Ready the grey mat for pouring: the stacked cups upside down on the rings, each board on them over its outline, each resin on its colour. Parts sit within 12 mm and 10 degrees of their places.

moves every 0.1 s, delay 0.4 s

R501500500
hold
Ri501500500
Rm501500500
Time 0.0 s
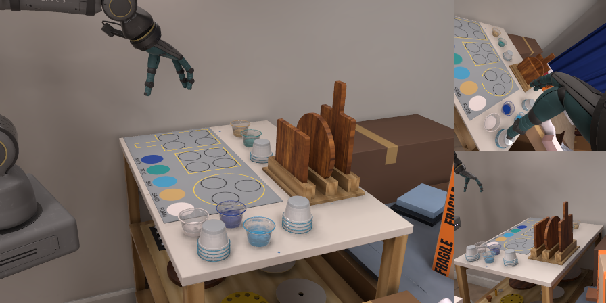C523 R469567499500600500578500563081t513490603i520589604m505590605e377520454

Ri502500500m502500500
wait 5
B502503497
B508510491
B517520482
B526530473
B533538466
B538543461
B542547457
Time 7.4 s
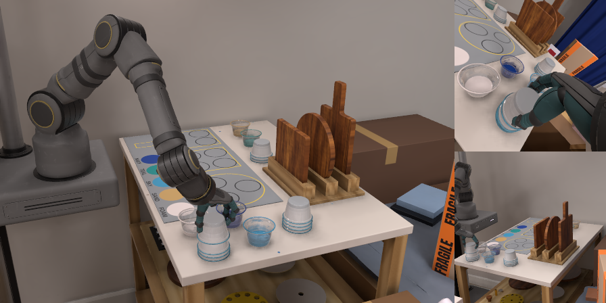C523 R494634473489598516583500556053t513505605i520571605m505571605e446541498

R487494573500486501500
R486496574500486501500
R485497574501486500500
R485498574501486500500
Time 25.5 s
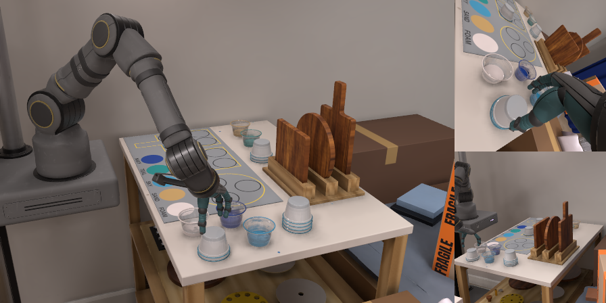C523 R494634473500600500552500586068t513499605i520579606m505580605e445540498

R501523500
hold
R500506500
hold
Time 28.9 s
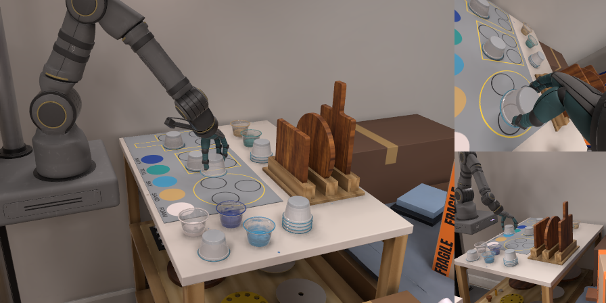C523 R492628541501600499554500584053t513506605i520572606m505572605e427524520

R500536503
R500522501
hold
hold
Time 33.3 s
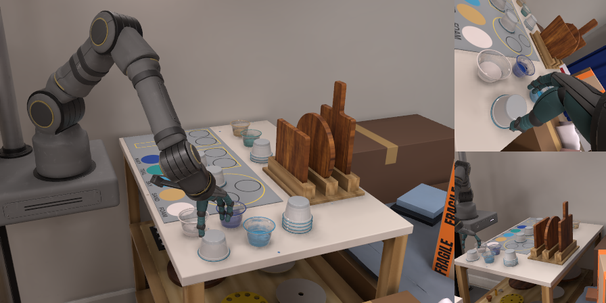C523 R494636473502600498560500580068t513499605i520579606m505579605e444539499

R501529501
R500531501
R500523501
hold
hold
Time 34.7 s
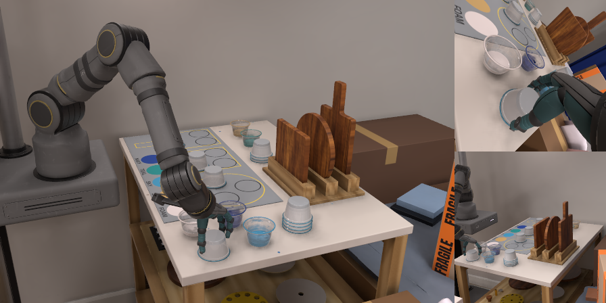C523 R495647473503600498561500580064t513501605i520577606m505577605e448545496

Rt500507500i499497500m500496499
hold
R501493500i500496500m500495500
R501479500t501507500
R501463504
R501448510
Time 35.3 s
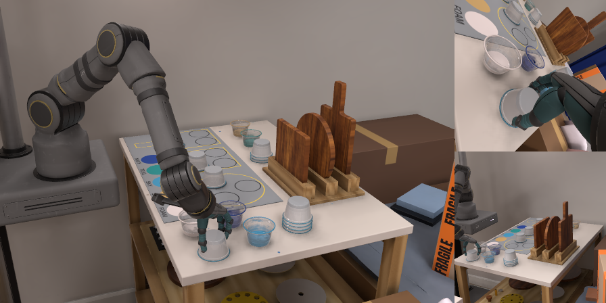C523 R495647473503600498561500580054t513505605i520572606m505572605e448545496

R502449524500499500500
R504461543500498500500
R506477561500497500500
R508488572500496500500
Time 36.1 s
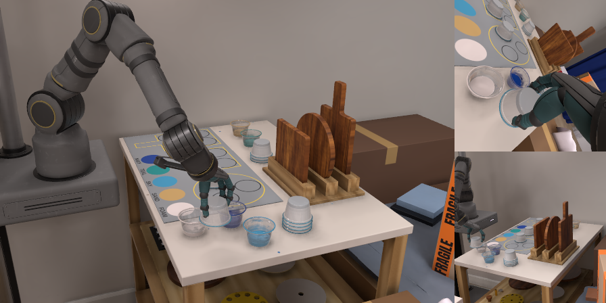C523 R496629483503600498559500580053t513506605i520571606m505571605e439533504

R508507577501496500500e499498524
R507514573500496500500
R506526560
R504541540500498500500
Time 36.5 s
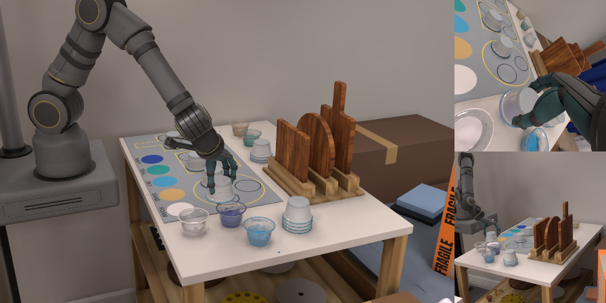C523 R498628507503600498556500583053t513506605i520571606m505571605e434528512

R502546522
R501542509
R500530503
hold
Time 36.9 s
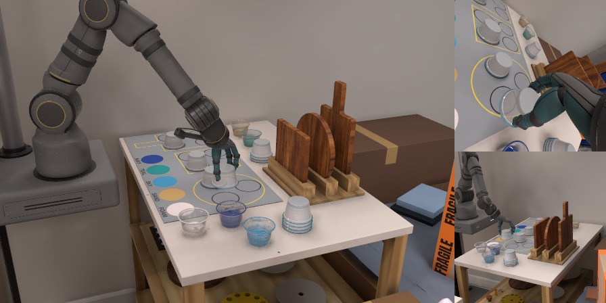C523 R500631530503600498553500585053t512506605i520571606m505571605e435528519

hold
hold
hold
hold
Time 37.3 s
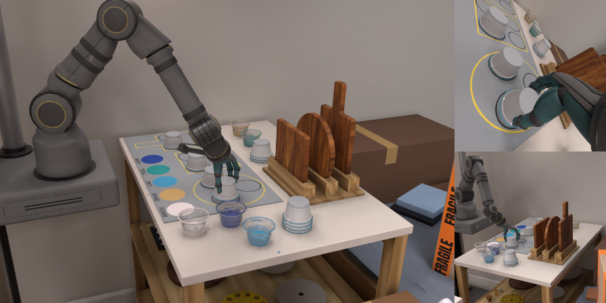C523 R501644535503600498552500586053t512506605i520571606m505571605e443534520

Rt501504500i500498500m500498500
R500499500t501500500i500500501m500499500
Rt500499500i500501500m500501500
R500498500t500498500i500502500m500502500
R501498500t499498500i500503500m500503500
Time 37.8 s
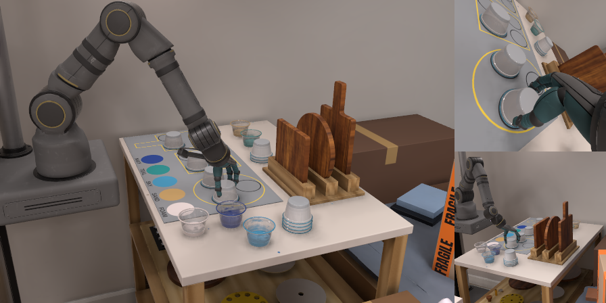C523 R501646535503600498552500586053t512506605i520571606m505571605e444535520

R501496500t499497500i500503500m500503500
R501488500t500496500i500506500m500507500
R502478498
R510468492500502500500
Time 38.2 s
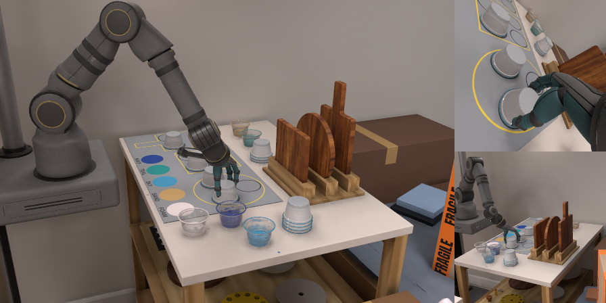C523 R500646535503600498552500586056t512504605i520573606m505573606e444535520

R520462484500503500500
R533467474500505500500
R543476465500507500500
R551485459500508499500
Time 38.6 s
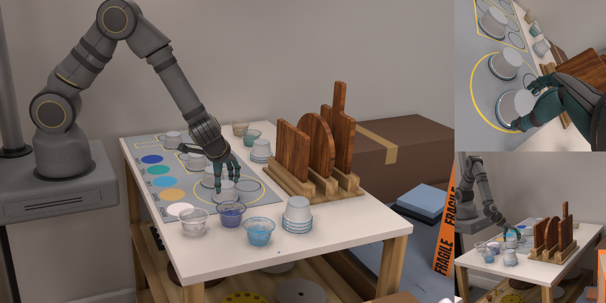C523 R501642535503600498552500586066t512500605i520579606m505579606e442534520

R554490457500509499500
R555493456500509499500
R555495456500509499500
R555497456499509499500
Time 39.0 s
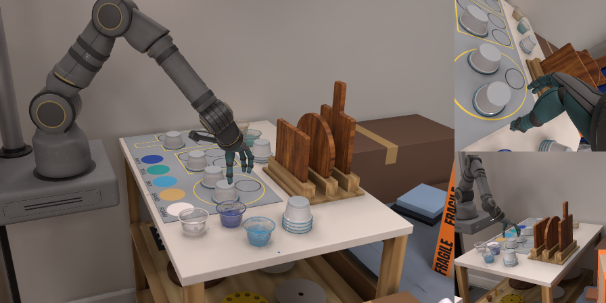C523 R511632527503600498556500583067t512499605i520579606m505580606e440532519

R554498457499509498500
R548499462499508498500
R540500469500507498500
R526500480
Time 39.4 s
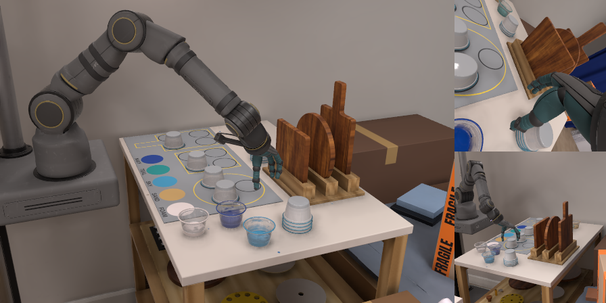C523 R526630516503600498563499578067t512499605i520579606m505580606e449540516

hold
hold
hold
hold
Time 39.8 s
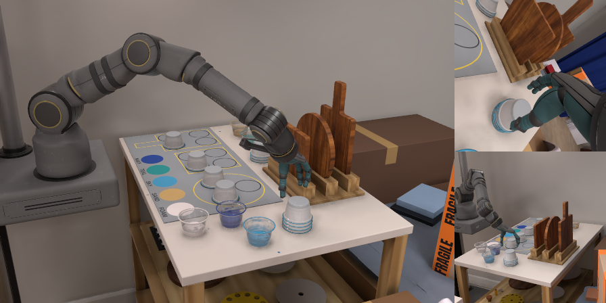C523 R543630503504600497570499571067t512499605i520579606m505580606e457552511

hold
R500510500
R500520500e506511501
R500529500
R500530500
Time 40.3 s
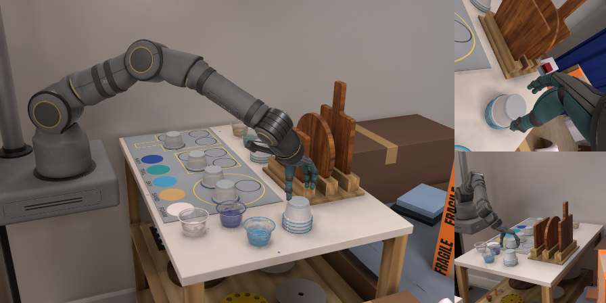C523 R545630501505600497571499570067t512499605i520579606m505580606e459555510

R500523500
hold
R500506500
hold
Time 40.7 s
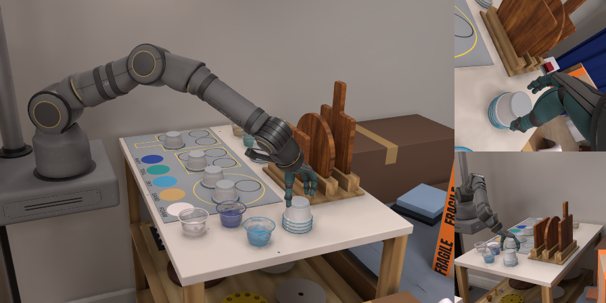C523 R545636501505600497571499570067t512499605i520579606m505580606e460557510

hold
hold
Rt500501500m500498500
Rt500507500i500494500m500492500
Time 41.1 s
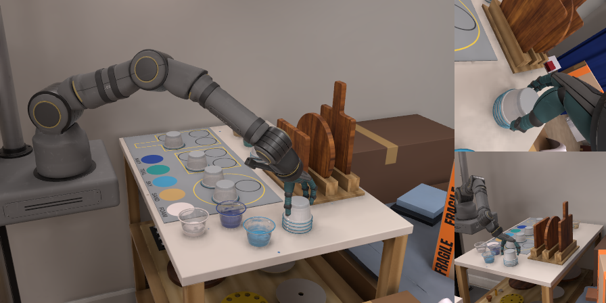C523 R545640501505600497571499570067t512499605i520579606m505580606e461560509

Rt500511500i500491500m500488500
Ri500491500
Rt500499500i500493500m500499500
Rt500502500i499503499m500499499
Rt501508500i499502500m500497499
hold
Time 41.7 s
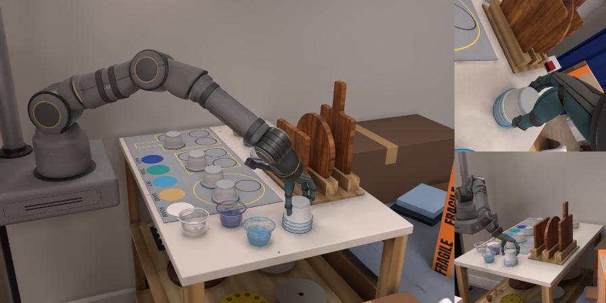C523 R545640501505600497571498570055t512505605i520573606m505572606e461560509

R500497500t501509500i500498500m500495500
R500485500t500507500
R500471501i500497500
R496458509t499507500m500494499
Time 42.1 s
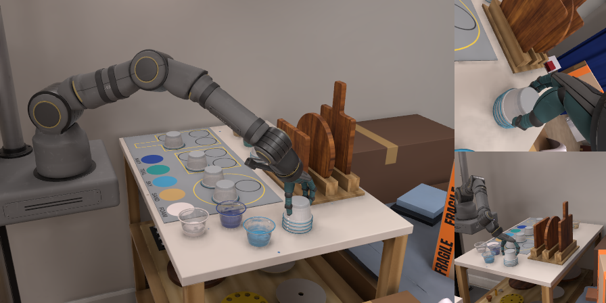C523 R545640501505600497571499570055t513505605i520574606m505572605e461560509

R490454521
R482462539500499500500
R474476554
R469488565
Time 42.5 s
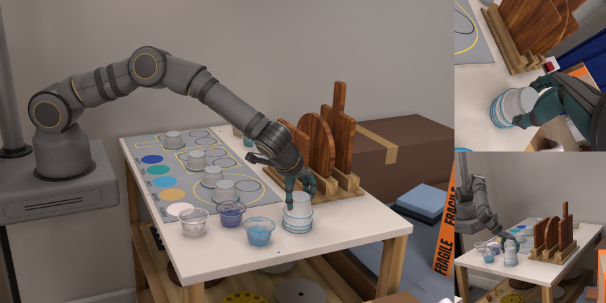C523 R545637501505600497571498570054t513506605i520573606m505572606e460559510

R467495570500498501500e472467532
R466497572
R466499572
R466500572500498500500
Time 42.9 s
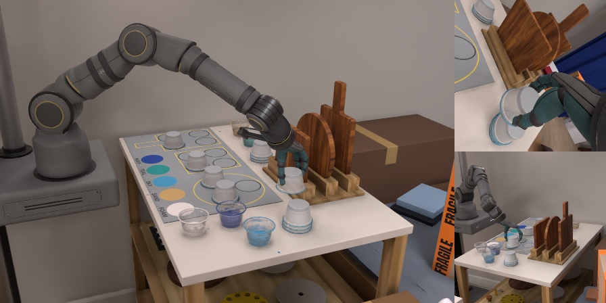C523 R541625510506600497571498571053t512506605i520573606m505571605e454547515

R466500572
R466501572
R466502572500498501500
R466502572
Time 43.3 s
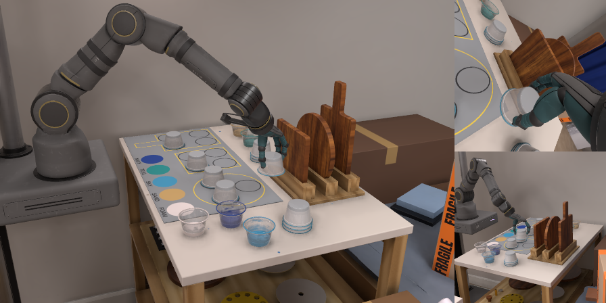C523 R529624535505600497570499572053t512506605i520573606m505571605e446537524

R466503572
R467503572500498500500
R467504572
R467505572e485502529
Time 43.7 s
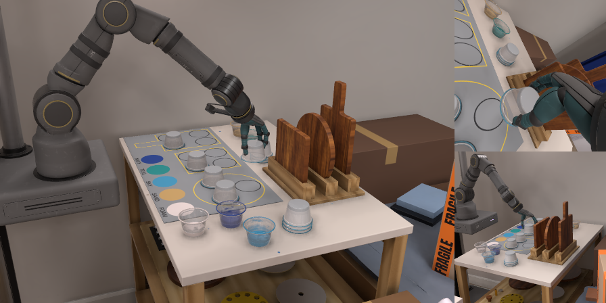C523 R519624557505600497568499573053t512506605i520573606m505571605e438532530

R467506572501499500500e484505533
R467506572501498500500
R467508571
R469513568
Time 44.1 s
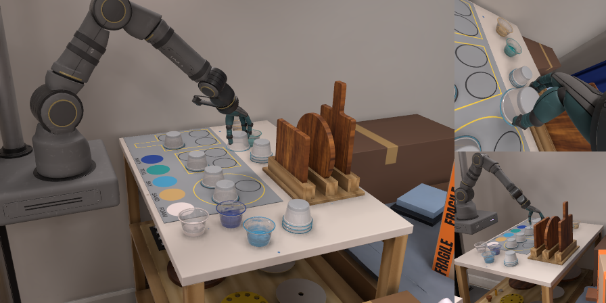C523 R508625579505600497567499574053t512506605i520573606m505571605e433531537

R472521563500499500500
R480535546
R487546528
R494545513
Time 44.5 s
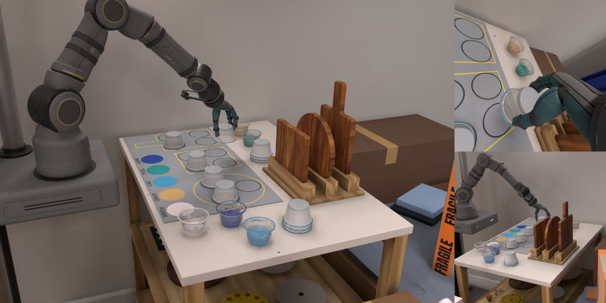C523 R499627598505600497566499575053t512506605i520573606m505571605e428533547

R498536505
R499522501
R500511500
hold
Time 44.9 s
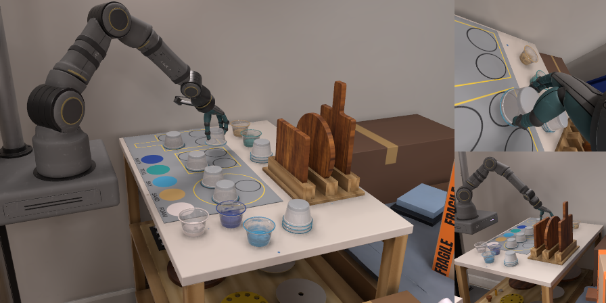C523 R491639615505600497565499576053t512506605i520573606m505571605e426540558

hold
hold
Rt500506500m500496500
R500499499t500502500i500499500m500499500
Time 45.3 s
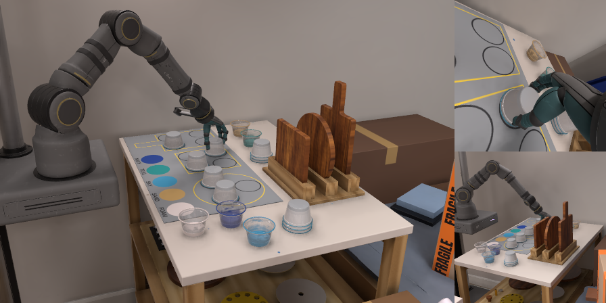C523 R491646616505600497566499576053t512506605i520573606m505571605e433544557

R500498499t500499500i500501500m500501500
Rt500499500i500502500m500501500
R500497499t500498500i500503500m500502500
R500495499t500497500i500503500m500503500
R501486499t500495500i500504500m500506500
R502475495m500506500
R508467482
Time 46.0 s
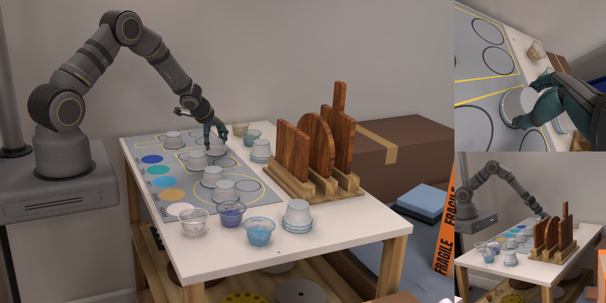C523 R491646616505600497565499576056t512505605i520574606m505573605e434544557

R515465465500501500500i500501500
R523472448500502499500e502478468
R528481437499502500500e510481462
R530488431499502500500e515485459
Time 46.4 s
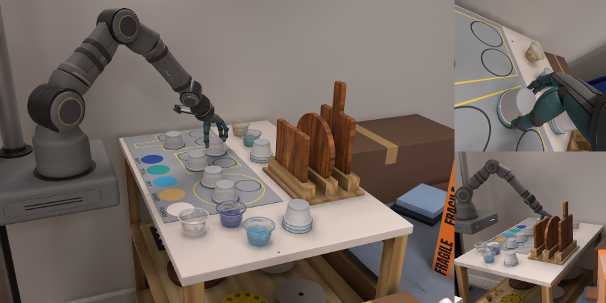C523 R491643616505600497565499576065t512501605i520578606m505578606e431542557

R531491428499502500500e516488459
R531493427499503499500e514491461
R532494427
R532495427499503499500
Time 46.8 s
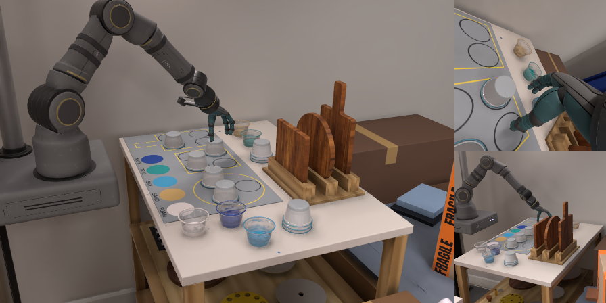C523 R497634603506600497567499575067t512499605i520579606m505580606e430536549

R533496427
R532497427499503500500
R533498427
R533499427499503500500
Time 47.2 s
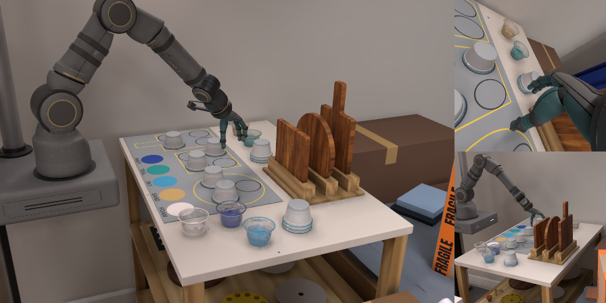C523 R507631581506600496568499573067t512499605i520579606m505580606e435532537

R533499427
R533500428499503499500e518514482
R533500428
R533502428499503499500
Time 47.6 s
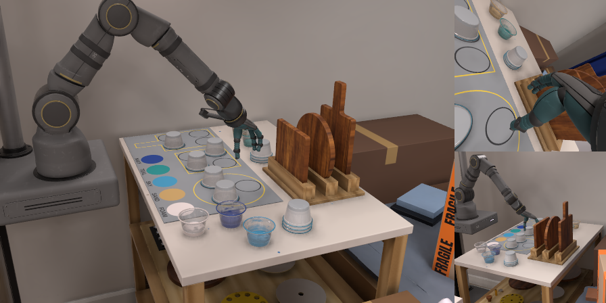C523 R517630559506600495570499571067t512499605i520579606m505580606e439533528

R534502428
R534504428499503500500
R533504430
R529504437499502499500
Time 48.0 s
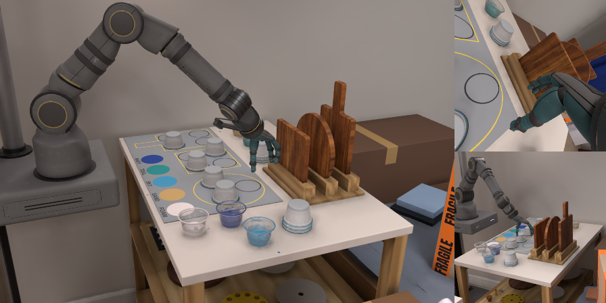C523 R526630540506600494572499570067t512499605i520579606m505580606e445536522

R524504447499502499500
R516502464
hold
hold
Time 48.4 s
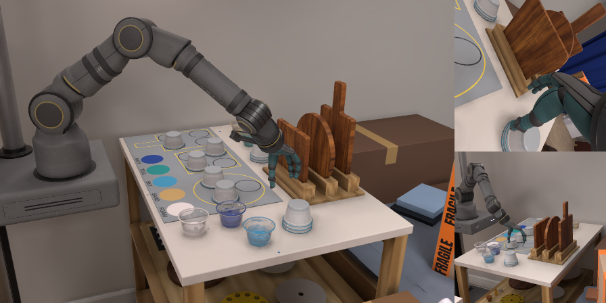C523 R538631515506600493574500567067t512499605i520579606m505580606e452545515

hold
hold
hold
R501510501
